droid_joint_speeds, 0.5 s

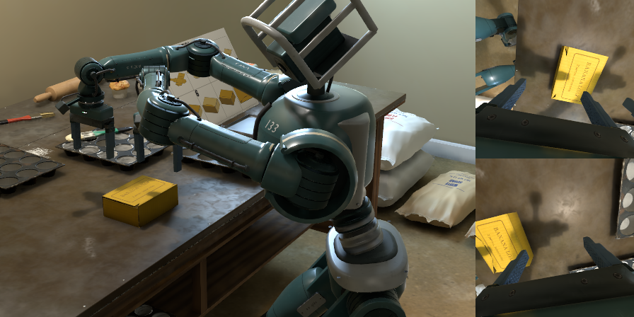R joints 108 35 -109 67 -74 87 -30, 579 -263 135, 2 0 -100, 86 -51 2, 104. L joints 107 -12 -94 71 109 -88 -39, 393 -150 150, 0 0 -100, 86 -51 0, 104. Torso joints 298. Base. Camera 142 1537 851, 3 -93 -38, -100 -4 0

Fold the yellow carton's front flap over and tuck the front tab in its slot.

done
